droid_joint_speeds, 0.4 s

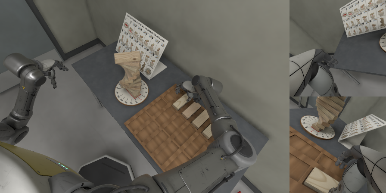R joints 48 52 -57 71 99 -49 -48, 706 -326 805, 0 0 -100, 49 87 0, 62, tips 12 12 134, 26 90 136, 7 90 136, -11 43 71. L joints 6 23 -6 140 8 -109 33, 476 335 949, -1 0 -100, -97 -26 1, 104, tips 9 10 133, 25 -112 135, 6 -113 135, -11 -113 131. Torso joints 767. Base. Camera 175 -276 1587, 48 19 -86, 37 -93 1

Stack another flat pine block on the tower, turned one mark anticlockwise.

[-0.03, -0.05, 0.03, -0.15, 0.09, -0.03, -0.20, 0.40, 0.000, 0.000, 0.000, 0.000, 0.000, 0.000, 0.000, 0.000, 0.000, 0.000, 0.000, 0.000, -0.01, 0.00, 0.00, 0.00, -0.01, 0.01, 0.00, 0.00, 0.000, 0.000, 0.000, 0.000, 0.000, 0.000, 0.000, 0.000, 0.000, 0.000, 0.000, 0.000, 0.004, 0.000, 0.000, 0.000]
